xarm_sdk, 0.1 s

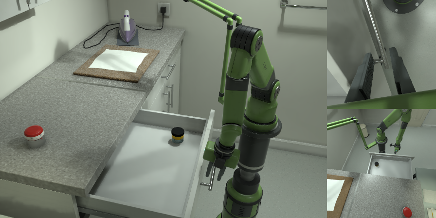R 240 52 56, 8 -14 -99, -68 72 -16, 30. Camera 784 638 844, -42 -73 -54, -87 50 0
arm.set_servo_cartesian([239.6, 52.2, 56.2, -170.8, -2.1, -136.8])
arm.set_gripper_position(243)

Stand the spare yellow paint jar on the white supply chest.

arm.set_servo_cartesian([241.0, 57.9, 83.9, -179.6, 2.6, -137.2])
arm.set_gripper_position(268)
